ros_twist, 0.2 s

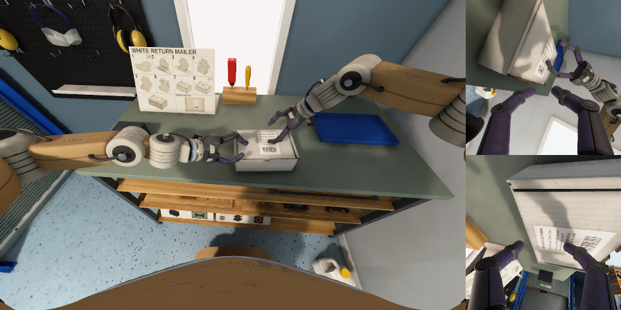R 548 -150 107, 24 49 -84, -97 11 -21, 66, tips 0 -40 146, 0 42 146. L 422 -30 146, 38 -83 -42, 40 -27 88, 26, tips 0 21 146, 0 -21 147. Base. Head 0 52. Camera 96 0 531, 62 0 -79, 0 -100 0

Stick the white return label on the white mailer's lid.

right_twist: {linear: {x: -0.006, y: 0.007, z: 0.001}, angular: {x: 0.00, y: 0.00, z: 0.00}}
right_gripper: {position: 0.065}
right_thumb: {thumb_x: 0.000, thumb_y: 0.000, thumb_z: 0.000}
right_index: {index_x: 0.000, index_y: 0.000, index_z: 0.000}
left_twist: {linear: {x: 0.000, y: 0.016, z: 0.005}, angular: {x: -0.01, y: 0.00, z: -0.02}}
left_gripper: {position: 0.026}
left_thumb: {thumb_x: 0.000, thumb_y: 0.000, thumb_z: 0.000}
left_index: {index_x: 0.000, index_y: 0.000, index_z: 0.000}
cmd_vel: {linear: {x: 0.000, y: 0.000}, angular: {z: 0.00}}
head: {pan: 0.00, tilt: 0.00}
